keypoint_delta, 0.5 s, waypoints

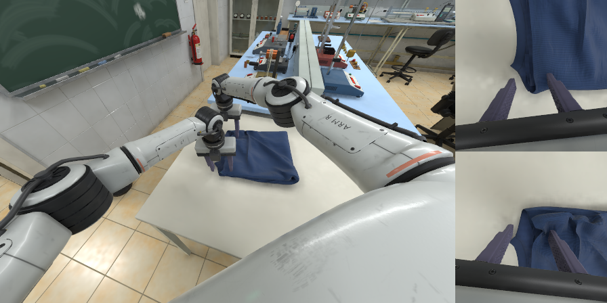R 7 502 567, 10 99 7, 97 -8 -23, 73. L -24 501 364, 10 99 12, 99 -9 -6, 64. Base. Head -25 48. Camera 1331, 0 74 67, 100 0 0

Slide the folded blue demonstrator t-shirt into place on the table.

R500514500499499500499499500 L500513501500500500500500500 B500500500
